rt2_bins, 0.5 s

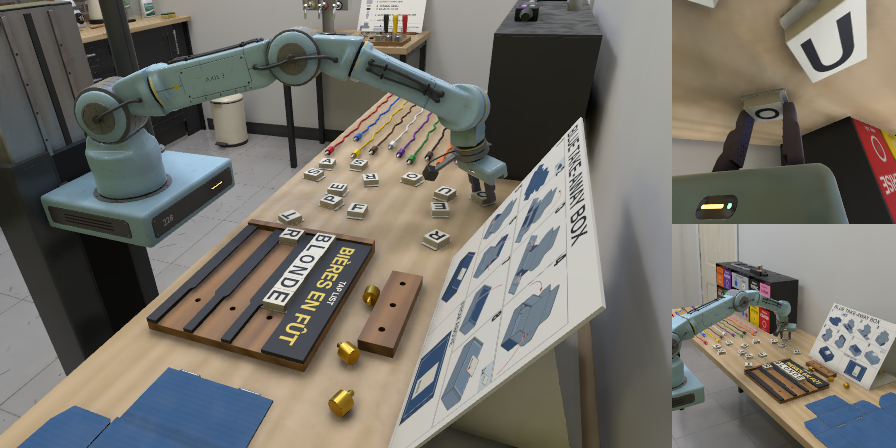R 783 227 23, 21 23 -95, -73 68 0, 35. Base. Camera 868 -736 473, -34 80 -49, 93 38 -4

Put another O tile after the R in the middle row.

0 125 121 149 128 128 117 251 128 128 128
